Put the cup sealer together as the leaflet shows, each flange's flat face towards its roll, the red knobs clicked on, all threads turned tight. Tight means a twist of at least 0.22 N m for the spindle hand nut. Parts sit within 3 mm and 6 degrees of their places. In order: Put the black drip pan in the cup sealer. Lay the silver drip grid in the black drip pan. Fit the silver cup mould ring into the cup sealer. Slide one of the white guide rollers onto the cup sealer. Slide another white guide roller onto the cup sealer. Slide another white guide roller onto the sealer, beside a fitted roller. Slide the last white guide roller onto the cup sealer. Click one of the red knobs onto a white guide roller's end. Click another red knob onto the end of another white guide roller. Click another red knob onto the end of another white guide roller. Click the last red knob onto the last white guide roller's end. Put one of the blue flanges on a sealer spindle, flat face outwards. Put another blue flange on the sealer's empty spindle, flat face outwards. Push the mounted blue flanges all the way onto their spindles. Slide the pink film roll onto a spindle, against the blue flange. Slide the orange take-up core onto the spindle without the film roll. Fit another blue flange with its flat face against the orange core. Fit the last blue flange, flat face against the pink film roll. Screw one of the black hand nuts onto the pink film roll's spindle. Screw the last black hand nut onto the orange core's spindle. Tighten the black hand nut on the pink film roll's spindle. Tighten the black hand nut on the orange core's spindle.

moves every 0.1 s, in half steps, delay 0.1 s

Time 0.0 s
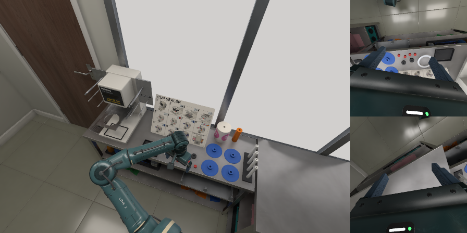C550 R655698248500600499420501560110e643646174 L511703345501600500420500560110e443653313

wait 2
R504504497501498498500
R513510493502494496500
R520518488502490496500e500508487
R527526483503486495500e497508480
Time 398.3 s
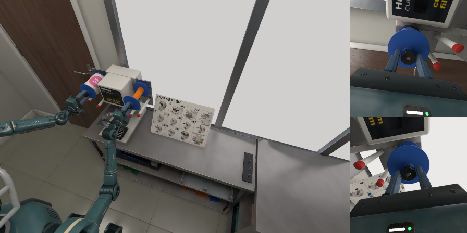C550 R440690431532500595493400502044e423737320 L365690456531500595491600502046e297664356

R498500499499500490500 L500500500496500491500
R498500499486500454500 L500500500483500455500
R500500500473500420500e568488500 L500500500474500418500
R502500501466500402500 L498500499469500402500
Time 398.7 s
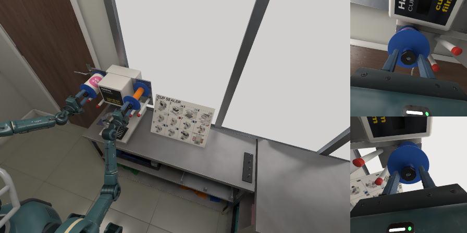C550 R440690431532499595479402506049e426737320 L366690456531501595505600497049e295666356

R502502501466500398500 L500500500468500399500e478550507
R500500500465500400500 L500500500468500399500
R500500500465500400500e571462499 L499500502466500398500
R500500500467500401500 L497498501467500401500
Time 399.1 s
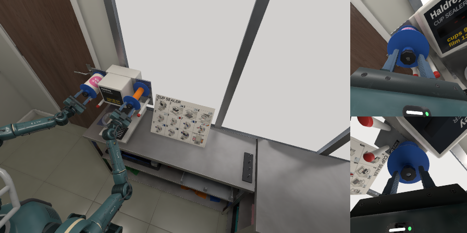C550 R440690431532500595420446527049e442732320 L365690456531500595570567477049e290677358

R500500500467500401500 L497498501469500402500
R500500500465500400500e555450500 L500500500468500399500
R500500500465500400500 L500502500467500396500
R502500501465500400500 L500500500468500399500
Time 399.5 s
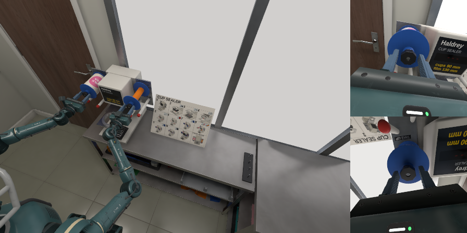C550 R440691431532500595407521531049e455723320 L365690456531500595595496469049e288689358

R499500502465500400500 L500500500468500399500
R500500500465500400500e534444500 L500500500467500401500
R500500500465500400500 L500502500467500401500
R500498500465500400500 L500500500468500399500
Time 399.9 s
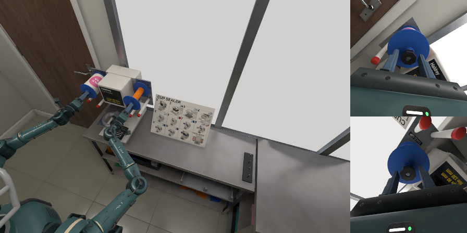C550 R440691431532500595448584517049e463712320 L365690456531500595564426479049e290701358

R500498500465498400500 L500500500468500399500
R500500500465498400500e517442498 L500500500468500399500e527550492
R500500500466500398500 L501500498468500399500
R500498500466500398500 L500500500468500399500
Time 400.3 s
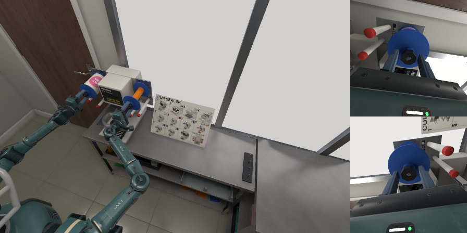C550 R440691431531500595519598493049e468700320 L365690456531500595496400501049e295713356

R498500499465500400500 L500502500468500399500
R500500500465500400500e502442501 L502502501466500398500e528530490
R500500500465500400500 L503500499467500401500e555544482
R500498500467500401500 L500498500467498401500
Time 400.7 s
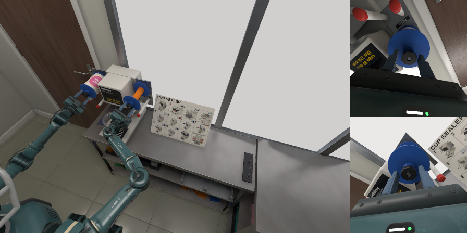C550 R440691431531501595580554473049e469689320 L365690456531500595430433523049e302722354

R500500500470500409500 L501506498470500409500
R500500500480500444500 L500500500482500445500
R497500501
hold
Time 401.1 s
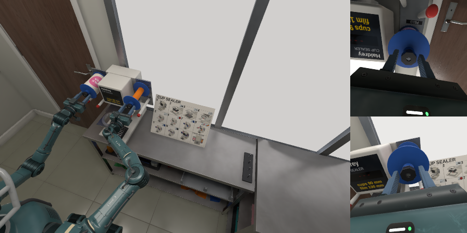C550 R440691431532501595595494469049e468680320 L365690456531500595406490531049e314730349

R500500500502500501460 L500500500500500500460
R500500500500500500460 L500500500500500500460
R500500500500500500460 L500500500500500500460
R500500500500500500464 L500500500502500501463
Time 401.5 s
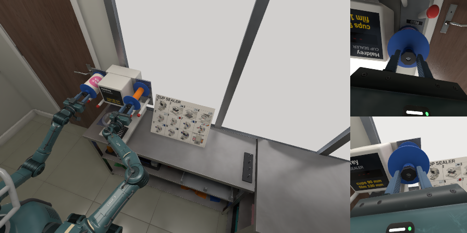C550 R440691431531501595595493469036e467680320 L365690456531500595405491531037e315730349

R500500500503500511500 L500500500504500509500
R500500500517500545500 L500498500516500547500
R500500500529500581500e508538498 L500498500526498582500
R500500500533500599500 L500498500533498599500
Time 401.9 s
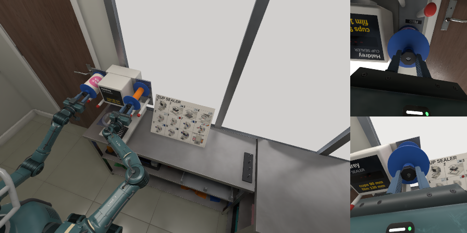C550 R440691431531501595595507469034e468682320 L365690456531500595408477530036e312729350

R500500500534500602500 L500498500534500602500
R500500500534500602500 L503498499534500602500
R500500500535500600500 L503498499533500599500
R498500499535500600500e493550501 L503498499533500599500
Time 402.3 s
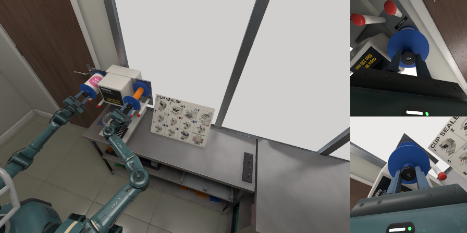C550 R440691431531501595563575479034e469693320 L365690456530500595450415516036e300720354

R497500501535500600500 L503500499533500599500
R497500501535500600500 L503500499533500599500
R497500501535500600500 L503500499532500601500e472436510
R498500499535500600500 L503500499532500601500
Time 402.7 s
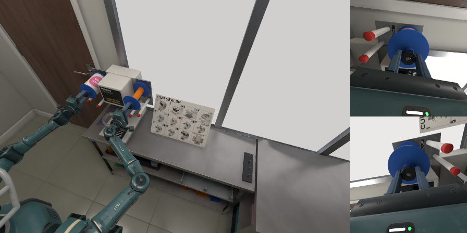C550 R440691431531501595494600501034e466704320 L365690456530499595521403493035e293710357

R498500499535502600500e474550502 L503500499532500601500
R498500499535502600500 L503500499530500600500
R498500499535502603500 L503500499531500603500
R498500499535502600500 L502500501532500601500
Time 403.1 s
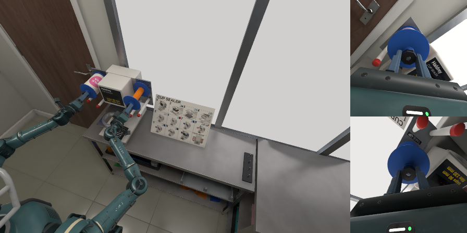C550 R440691431531500595429567523034e461715320 L365690456531500595580447474035e289697358

R498498499535502600500e453548502 L502500501532500601500
R498498499534502602500 L502500501532500601500
R498498499535502600500 L503500499532500601500
R498498499534502602500 L503500499532498601500
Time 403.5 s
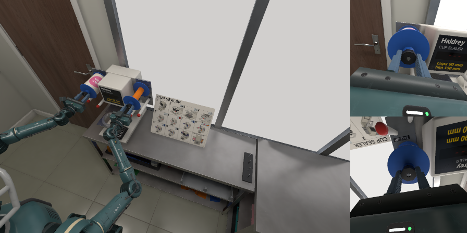C550 R440691431531500595405494531034e452726320 L365690456531500595593522470034e289685358

R500498500534502602500e435534503 L503500499532498601500
R500498500532502601500 L503500499532498601500
R500498500534502602500 L503502499533500604500e527438492
R500498500532502601500 L503502499532500601500
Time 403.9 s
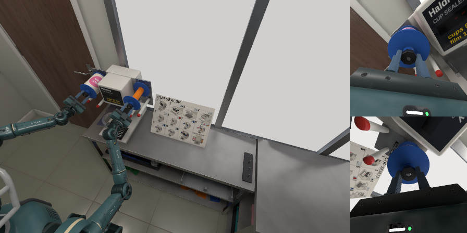C550 R440690431531499595437425520034e438734320 L365690456531500595551584483034e292674357

R500498500530502591500 L502502501529500593500
R500500500516502554500 L502500501518498555500
R500500500506500519500
L502500501499500502500
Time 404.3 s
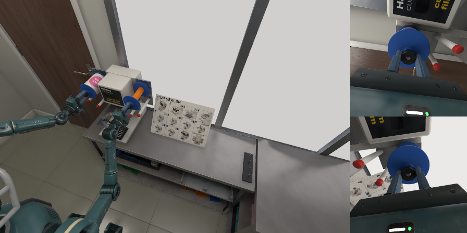C550 R440690431532499595492400502034e424737321 L365690456531500595492600502034e297664356

hold
hold
hold
R500500500498500499515 L502500501498500499515
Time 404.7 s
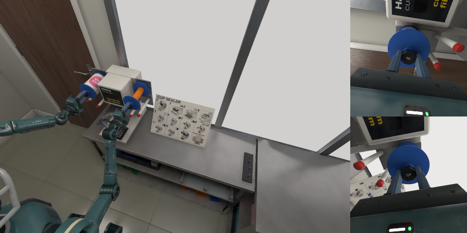C550 R440690431532499595493400502034e423737321 L365690456531500595491600503034e297664356

hold
hold
hold
R500500500499500497500 L498502499499500497500
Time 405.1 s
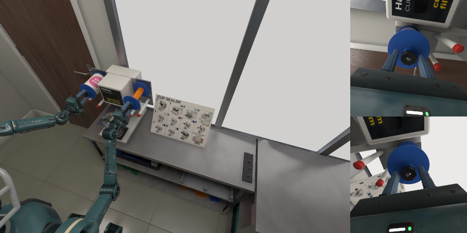C550 R440690431532500595493400502049e424737321 L366690456531501595491600502049e297664356

R500500500488500467500e532496499 L500500500488500467500
R500500500475500428500 L500500500476500426500
R500500500469500406500 L500500500470500404500
R500500500466500398500e580478500 L498500499466500398500
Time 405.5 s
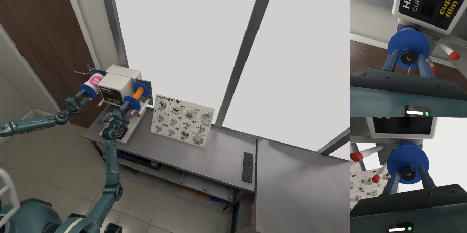C550 R440690431532500595468406511049e430736321 L366690456531501595517598494049e295667356

R500500500466500398500 L498498499466500398500
R502500501465500400500 L500498500468500399500
R500500500467500401500e564460498 L499500502469500402500
R500500500467500401500 L497500501468500399500
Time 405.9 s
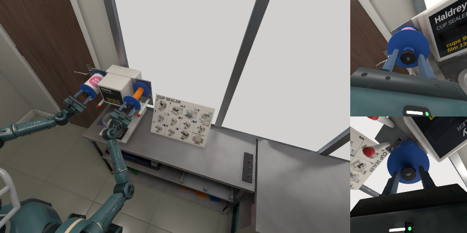C550 R440690431532500595414458529049e445730321 L366690456531500595578557474049e290680358

R500500500465500400500 L500500500466500398500
R500502500464500399500e550448500 L500500500466500398500
R500500500465500400500 L499500502468500399500
R500500500467500401500 L500500500470500400500e505550498
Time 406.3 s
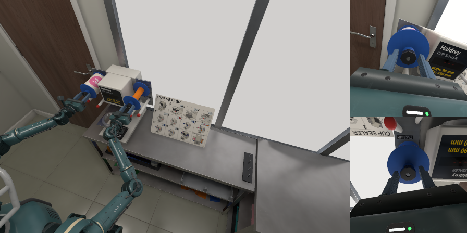C550 R440691431532500595411534530049e457721320 L365690456531501595594481470049e289692358

R500500500465498400500 L500502500468500399500
R502500501465500400500e533442497 L500500500468500399500
R500498500465500400500 L500500500467500401500
R500500500465500400500 L500500500468500399500
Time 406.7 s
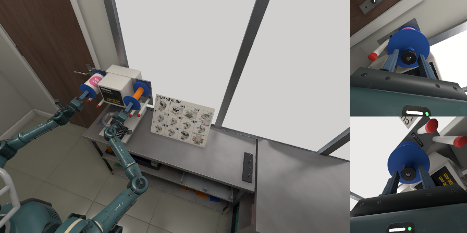C550 R440691431531500595459590514049e464709320 L365690456531500595554418482049e290703358

R500500500466500398500 L500502500466500398500
R500498500466500398500 L500502500468500399500
R500498500465500400500e508440502 L500500500468500399500
R498500499466500402500 L501500498468500403500
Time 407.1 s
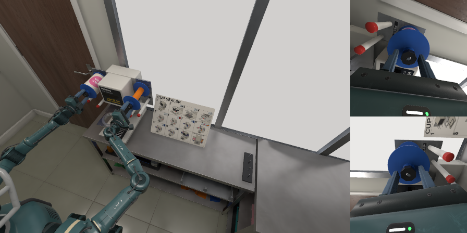C550 R440691431531500595532594489049e468699320 L365690456531500595483402506049e296715356

R500500500477500433500 L500500500478500431500
R500500500490500472500
hold
R500500500500500500460 L500498500500500500460
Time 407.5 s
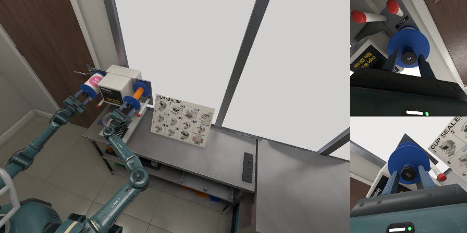C550 R440691431531500595572565476049e469691320 L365690456531500595439423520049e302722354

R500500500500500500460 L500498500500500500460
R500500500500500500460 L500500500500500500460
R500500500500500500462 L500500500499500502461
hold
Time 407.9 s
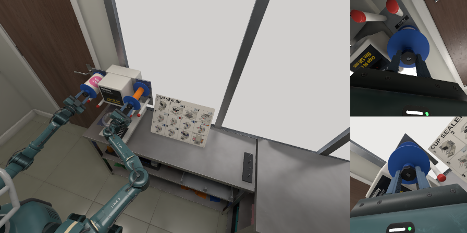C550 R440691431531500595572565476035e469691320 L365690456531500595439423520035e302722354

hold
L500500500500500500500
R500500500505500516504 L500500500506500514504
R500500500518500555500 L500500500516500550500
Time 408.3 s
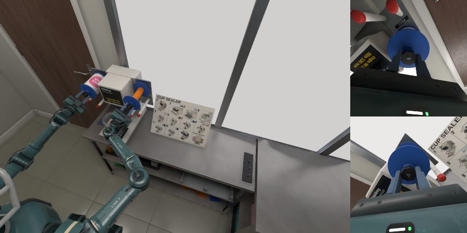C550 R440691431531500595572565476034e469691320 L365690456531500595439423520034e302722354

R500500500528500588500 L500500500526500582500
R500500500533500599500e493548501 L500500500531500594500
R500500500534500602500 L500500500532500597500
R499500502535500600500 L500500500532500597500
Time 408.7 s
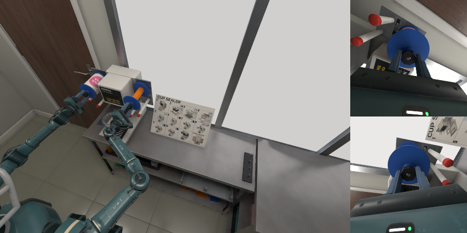C550 R440691431531501595519598493034e467701320 L365690456531500595493400502035e294712356

R499500502535500600500 L500500500532500597500
R500500500535500600500e479550500 L501500498530498596500
R500500500535500600500 L503500499531498594500
R500500500535500600500 L503500499530500596500
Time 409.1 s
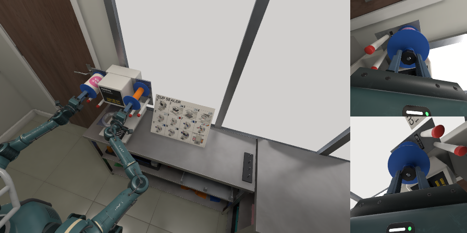C550 R440691431531500595456589514034e464710320 L365690456531500595552416483035e291704358

R499498502535500600500 L501500498530500596500e491440504
R497498501535500600500 L501500498530500596500
R500498500536500599500e456546501 L503500499530498596500
R500498500536502599500 L503500499530498596500
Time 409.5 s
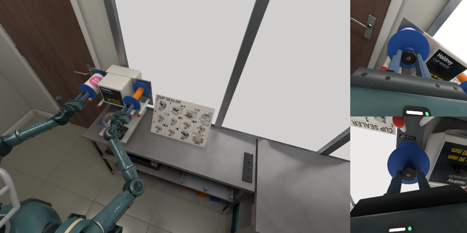C550 R440691431531500595409530530034e456721320 L365690456531500595592476470035e289692358

R500498500535502600500 L501502498530498596500
R500498500535500600500e440540502 L501502498530498596500
R500498500533500599500 L501502498531498594500
R500498500533502599500 L500502500531498594500
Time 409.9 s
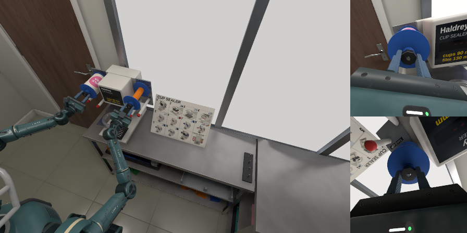C550 R440691431531500595416454528034e445731320 L365690456531500595583548472035e290681358

R500498500528502583500e440520502 L500502500525498580500
R500500500516500550500 L500502500516498547500
hold
R500500500 L500500500502500505500
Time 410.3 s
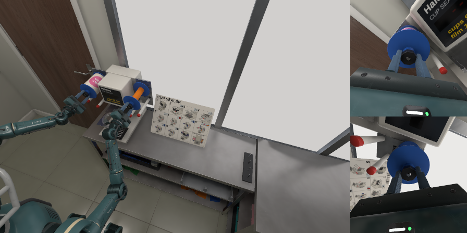C550 R440690431532500595453413516035e434735320 L365690456531500595547587484035e292673357

hold
hold
hold
hold
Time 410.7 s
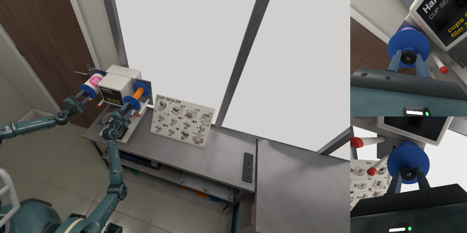C550 R440690431532500595454412515035e434735320 L365690456531500595546587485035e292673357

hold
hold
hold
hold
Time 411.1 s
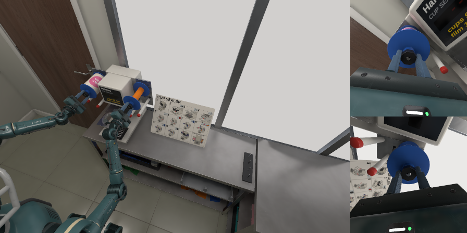C550 R440690431532500595454412515035e434735320 L365690456531500595546587485035e292673357

hold
hold
hold
hold
